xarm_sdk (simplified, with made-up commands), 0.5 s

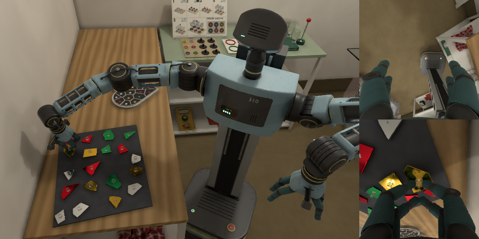R 389 -653 60, -22 -4 -97, 16 -99 0, 10, tips 19 -13 130, 19 13 130, -19 7 128, -19 -7 128. L 406 245 285, 0 0 -100, 0 -100 0, 112, tips 19 66 131, 19 -66 131, -19 -66 131, -19 66 131. Base. Camera 919 79 995, -66 -27 -70, -41 91 4
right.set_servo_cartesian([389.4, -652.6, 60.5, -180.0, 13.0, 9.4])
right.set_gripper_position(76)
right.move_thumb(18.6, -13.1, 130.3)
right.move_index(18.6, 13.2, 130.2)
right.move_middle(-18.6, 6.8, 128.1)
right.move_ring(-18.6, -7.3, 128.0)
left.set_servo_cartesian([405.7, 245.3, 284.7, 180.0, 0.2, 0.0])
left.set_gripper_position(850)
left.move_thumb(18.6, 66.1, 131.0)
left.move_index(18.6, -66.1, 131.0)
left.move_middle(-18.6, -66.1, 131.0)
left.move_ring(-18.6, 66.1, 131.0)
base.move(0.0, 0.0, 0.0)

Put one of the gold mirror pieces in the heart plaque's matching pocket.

right.set_servo_cartesian([246.2, -660.2, 77.4, -179.9, 13.1, -13.9])
right.set_gripper_position(0)
right.move_thumb(18.6, -2.2, 125.7)
right.move_index(18.6, -3.0, 122.7)
right.move_middle(-18.6, -3.2, 123.2)
right.move_ring(-18.6, 2.7, 123.5)
left.set_servo_cartesian([405.2, 244.9, 285.0, 180.0, 0.1, 0.0])
base.move(-0.1, 0.0, 0.0)
